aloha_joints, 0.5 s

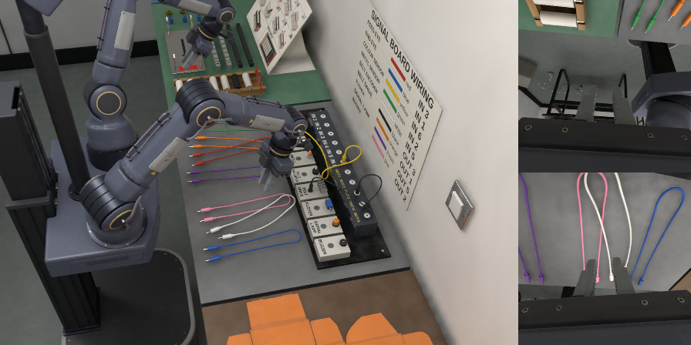R joints -28 55 -19 76 -4 76 4, 486 -82 119, -31 -9 -95, 25 -97 2, 22. L joints 13 22 -10 92 -25 94 -12, 320 404 217, -56 0 -83, 1 -100 0, 22. Torso joints 521. Base. Camera 213 -1123 1328, 16 66 -73, 98 -21 3
[0.227, 0.376, -0.177, 1.604, -0.437, 1.634, -0.215, 0.20, -0.488, 0.952, -0.327, 1.318, -0.075, 1.321, 0.075, 0.20, 0.521, 0.000, 0.000, 0.000]

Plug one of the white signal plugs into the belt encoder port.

[0.227, 0.376, -0.177, 1.604, -0.437, 1.634, -0.215, 0.20, -0.426, 1.054, -0.315, 1.405, -0.067, 1.497, 0.042, 0.20, 0.521, 0.000, 0.000, 0.000]
